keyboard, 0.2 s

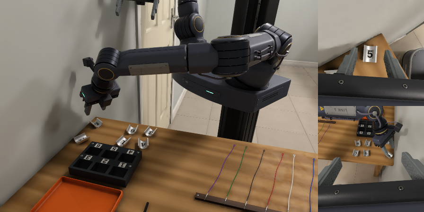R -79 95 861, -14 66 -73, -99 -7 12, 110. L -211 384 714, -35 84 42, 77 0 64, 48. Camera 455, 1 46 89, 100 -1 0

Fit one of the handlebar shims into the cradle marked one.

L> f11
